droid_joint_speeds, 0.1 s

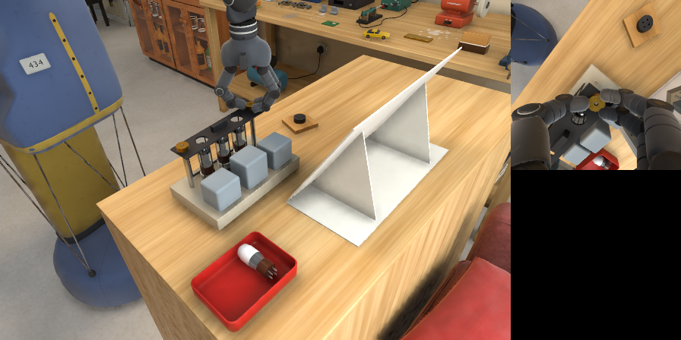R joints 117 6 -103 90 -79 26 144, 741 145 151, 0 0 -100, 88 48 0, 14, tips 0 -21 158, 15 15 160, -15 15 160. Torso joints 505. Camera 1226 -464 593, -48 60 -63, 81 58 -7

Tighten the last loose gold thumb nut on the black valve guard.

[0.12, -0.03, -0.17, 0.01, 0.18, 0.12, -0.45, 1.00, 0.000, -0.043, 0.019, 0.000, 0.036, 0.021, 0.000, 0.041, 0.016, -0.001]
